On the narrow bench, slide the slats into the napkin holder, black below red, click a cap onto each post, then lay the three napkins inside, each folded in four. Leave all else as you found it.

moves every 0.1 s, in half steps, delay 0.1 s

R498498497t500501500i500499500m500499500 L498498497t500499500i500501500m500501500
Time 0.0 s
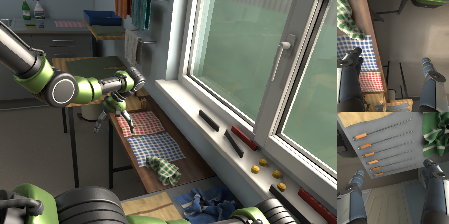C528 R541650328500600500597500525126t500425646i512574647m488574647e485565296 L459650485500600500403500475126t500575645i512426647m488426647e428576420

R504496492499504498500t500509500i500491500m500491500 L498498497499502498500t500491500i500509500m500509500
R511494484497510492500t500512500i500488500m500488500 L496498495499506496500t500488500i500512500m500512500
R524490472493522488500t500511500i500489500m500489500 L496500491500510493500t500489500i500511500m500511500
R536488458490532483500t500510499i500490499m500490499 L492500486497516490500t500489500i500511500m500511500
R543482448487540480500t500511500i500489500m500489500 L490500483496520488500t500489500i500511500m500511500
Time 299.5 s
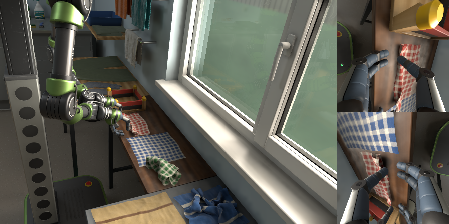C528 R461694550546585527423553465018t500482646i512517646m488517647e416611456 L444694589537582543577447535019t500518645i512483647m488483646e357618614

R508478504494500509500t500495500i500505500m500506500 L508478504493500510500t500505500i500494500m500495500
R516464508489500518500 L517464510486502518500i500495500m500495500
R525456514486500525500 L526458515481504524500
R538460521484502529500 L541464522475506526500
R552470529484500532500i500501500 L553474527472506526500
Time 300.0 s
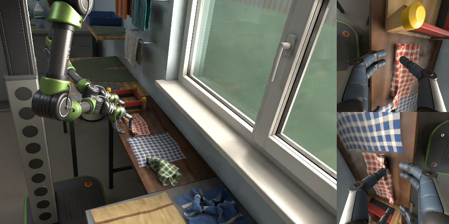C528 R463690551537590521418543462028t500477646i512522646m488522647e411611456 L447689590528589537582458538029t500523645i512478647m488478647e354617614

R562482533484500529500 L561486531471506524500
R566490535484500529500 L566492535471506522500
R568496534483500528500 L569496535470506520500
R567500532482500529500 L569500535469504518500
R564508532483498528500 L566508535470504520500
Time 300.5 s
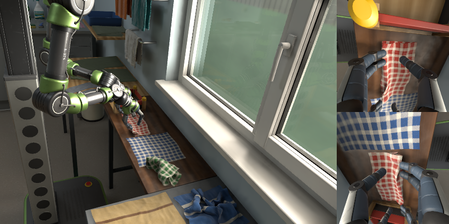C528 R475687557518598510411521460029t500477646i512523646m488523647e404616472 L458687596513598517589481541029t500523645i512478647m488477647e353619604

R557518529485498526500 L560518533474502519500
R548532524488498521500 L549530526479502516500
R535540516490500517500 L536538518487500512500
R523538510493500510500 L524540512492500509500
R512532506495500506500 L513534508495500506500
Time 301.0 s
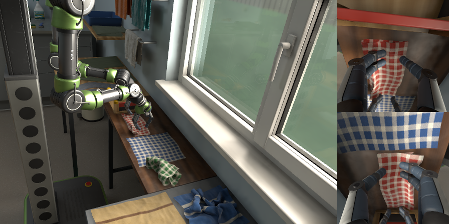C528 R485692562502600501409502458029t500477646i512523646m488523647e412620489 L469692601502600501591498542029t500523645i512478647m488477647e366621598

R505520504 L507520502
hold
L500502500
hold
hold
hold
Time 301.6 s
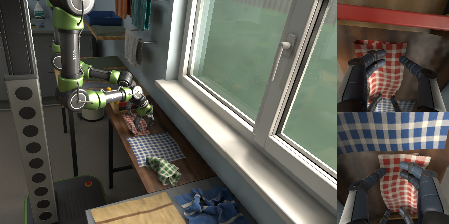C528 R486696563500600499409500458029t500477646i512523646m488523647e415621492 L470696602500600499591500542029t500523645i512478647m488477647e370621598

R499502498 L499502498
R499506498 L499506498
R499510498 L499508498
R499512498
R498510501 L497504500
R498510501 L497504500
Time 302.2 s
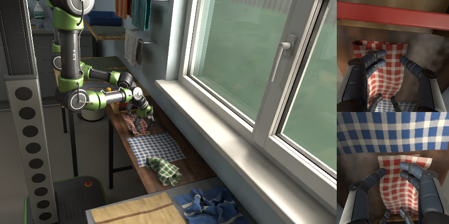C528 R486697563500600499409500458029t500477646i512523646m488523647e415621492 L470697602500600499591500542029t500523645i512478647m488477647e370621598

L497504500
Rt500499500
hold
hold
Rt500504500i500496500m500496500 Lt500495500i500505500m500505500
L500502500
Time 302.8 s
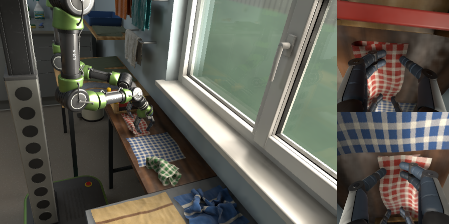C528 R486698563500600499409500458028t500477645i512523646m488523646e415621493 L470697602500600500591500542029t500523645i512478647m488478647e370621598

R499504498m500496500 L500504500i500505500m500505500
Rt500504500i500496500m500496500 Lt500495500i500505500m500505500
Rm500496500 Lt500495500i500505500m500505500
Rt500504500i500496500m500496500 Lt500495500i500505500m500505500
Rt500504501i500496501m500496501 L497504500t500495500i500505500m500505500
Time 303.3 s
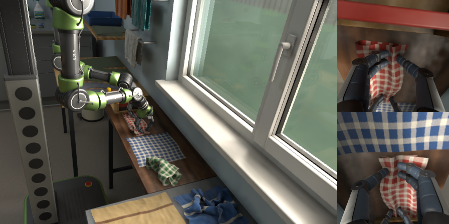C528 R486698563500600500409500458017t500483645i512517646m488517646e415621493 L470698602500600500591500542014t500516645i512485646m488485647e370621598

R496504498m500496501 Lt500495500i500505500m500505500
Rt500504500i500496500m500495500 L497506500t500495500i500505500m500505500
Rt500505500i500495500m500494500 Lt500495500i500505500m500505500
Rt500506500i500495500m500494500 Lt500495500i500505500m500505500
R499504498t500505500i500495500m500494500 L498504501t500494500i500505500m500506500
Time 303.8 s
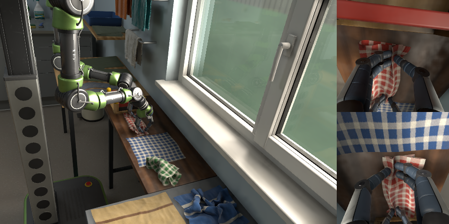C528 R486697563500600500409500458007t500488646i512512647m488513647e415621493 L470698602500600500591500542003t500510646i512490646m488491647e370621598

Rt500506500i500495500m500494500 Lt500494500i500505500m500506500
Rt500506500i500495500m500493500 Lt500499499i500505500m500506499
Rt500501499i500494499m500493499 L494506499i500505500m500506499
Ri500493499m500492499 Li500506500m500502499
Ri500493499m500497499 Lt500485494i500508496m500510496
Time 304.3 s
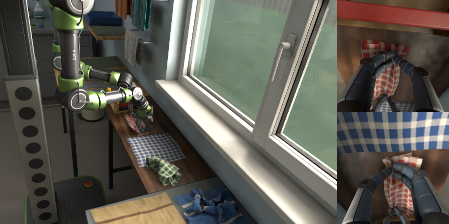C528 R486697563500600500409500458000t500490647i512507647m488507648e415621493 L470697602500600499591500542000t500510646i512495647m488496647e370621598

R499504498t500503499i500498499m500497499 Lt500473486i500516491m500518490
Rt500515494i500490495m500489495 L498504501t500466478i500522485m500525485
Rt500526486i500482490m500480489
Rt500533479i500475485m500473484 L497504500
R498504497
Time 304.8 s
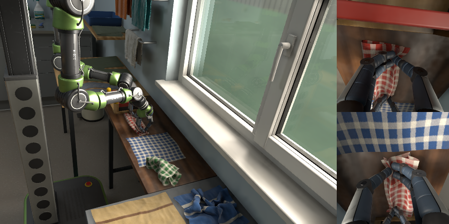C528 R486697563500600500409500458000t500490646i512505647m488505647e415621493 L470698602500600499591500542000t500506645i512497646m488497647e370621598

R498504497m500476486 Li500522487
R498506497 L497506500
hold
L497504500
hold
Rm500476486
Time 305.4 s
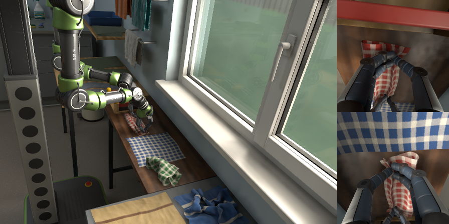C528 R486697563500600500409500458000t500492645i512505646m488504646e415621493 L470698602500600499591500542000t500506645i512497646m488497646e371621598

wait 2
Rt500527483i500480488m500480488 Lt500473483i500519489m500520488
Rt500511493i500495495m500495495 Lt500490493i500503496m500505495
Rt500491499i500513499m500513499 Lt500511499i500486500m500486499
R498504497t500483501i500518501m500520501 Lt500519501i500481501m500482500
Rt500481502i500520502m500522502 L497502500t500522502i500478502m500478502
Rt500482502i500518502 Lt500519502i500480502m500481502
Rt500488501i500514501m500511501 Lt500514500i500484501m500486500
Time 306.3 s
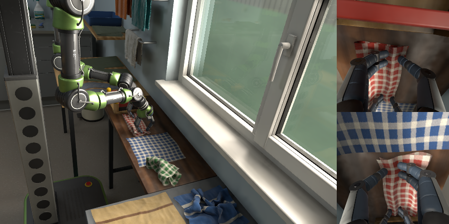C528 R486698563500600500409500458026t500478645i512520646m488521646e415621493 L470698602500600500591500542025t500522645i512481645m488480646e371621598

Rt500491501 Lt500510500m500489500
Rt500497500i500504500m500503500 Lt500504500i500494501m500495500
Rt500512498i500492499m500492499 L497502500t500490498i500506499m500509499
Rt500503500i500498501m500498501 Lt500478493i500516496m500519496
Rt500504500i500497501m500498501 Lt500468487i500525493m500527492
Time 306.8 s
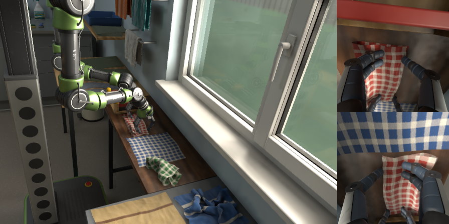C528 R486698563500600499409500458034t500474645i512526646m488524646e415621493 L470698602500600499591500542033t500524644i512475645m488474645e371621598

Rt500508498i500494499m500494499 Lt500477490i500520494m500520493
Rt500519493i500486496m500486496 Lt500516507i500489504m500489504
Rt500519493i500486496m500485495 Lt500524510i500482506m500482507
Rt500509497i500492498m500492498 Lt500527510i500482506m500482506
Rt500499502i500498501m500498501 Lt500512503m500491502
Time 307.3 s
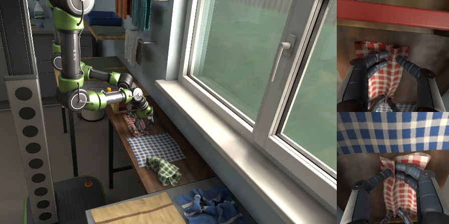C528 R486698563500600499409500458004t500491639i512513643m488511642e415621493 L470698602500600500591500542022t500520644i512481645m488481646e370621598

R497498500t500495504i500502502m500502502 Lt500507502i500493502m500495501
Rt500495504i500503502m500503502 Lt500505501
Rt500496503i500502502m500502502 Li500494501
Rt500497502i500502502m500502502 Lm500499500
Li500494501
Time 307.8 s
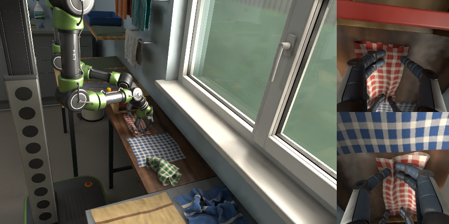C528 R486698563500600500409500458009t500487644i512514645m488513645e415621493 L470698602500600500591500542033t500526645i512476646m488475647e370621598

Lm500500501
R499498498t500498501i500502501 L497496500t500499500i500500501m500502500
R499490498t500495501i500504501m500505501 L497476500t500492498i500506499m500506499
R499478498t500492501i500507501m500508501 L498460497500494500500t500485496i500511497m500511497
R499462496t500492501i500508501m500509501 L500448490500482500500t500486495i500512496m500511496
R499454488500502500500m500506500 L498452481501468502500t500505502i500497501m500497501
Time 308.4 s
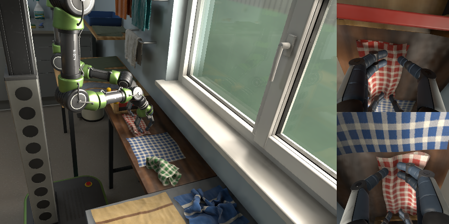C528 R486696563500600500409500458021t500480645i512518646m488518647e415621492 L470694602500600499590500543017t500516643i512482645m488482645e370621598

R498458481500504500500i500503500 L500466477501464502500t500510503
R500472483
L500494490500486500500
L498498497500494500500m500499500
hold
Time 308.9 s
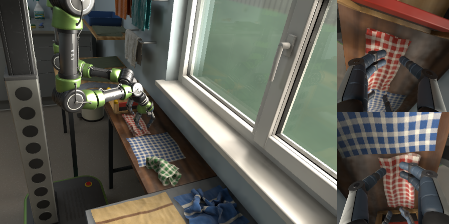C528 R486690560500600500409500460028t500477645i512522647m488522646e413620490 L470689599500600500582500558029t500523645i512478647m488478647e371621598

R498498501
hold
R499498498 L499498498500498500500
R500496490500502500500 L499500496500492500500
R500492480500504500500 L500500490500482500500
R500486467500508500500 L501500484499470498500
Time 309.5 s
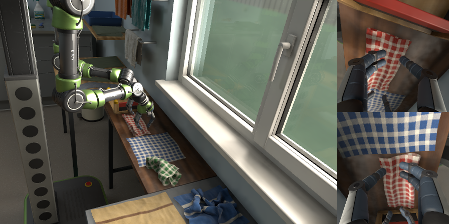C528 R486690560500600500408500460028t500477645i512522647m488522646e413620490 L470689599500600500580500559029t500523645i512478647m488477647e371621598

R502480459500510500500 L502500479497458500500
R503478450500510500500 L502500476497452500500
R504478449500512500500 L502500476497448500500
R503478448500512500500 L502500476500448500500
R503478448500512500500 L504500475499448498500
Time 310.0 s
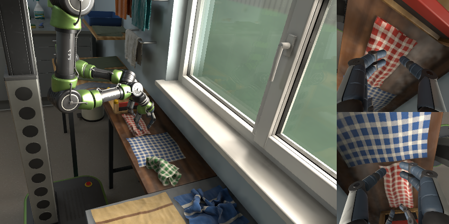C528 R487686553500600500406500465028t500477645i512522647m488522646e409620488 L471689595500600498562501578029t500524645i512478647m488477647e375621597

R503476448500512500500 L501500474500448500500
R503478448500512500500 L501500474497448500500
R502478449499512498500 L501500474497448500500
R502478449499512498500 L502500476497448500500
R500480447499514498500 L502500476499448498500
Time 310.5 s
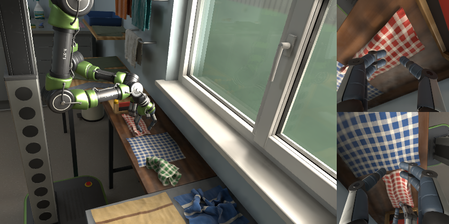C528 R488682542500600500404500473028t500477645i512522647m488522646e403619485 L471689590501600497531502595029t500524645i512478647m488477647e382620595

R500480447500514500500 L502500476499448498500
R497482447500516500500 L502500476499448498500
R496482448500516500500 L501500474499448498500
R496482448500516500500 L501502474498448501500
R495482446500516500500 L502506476500450503500
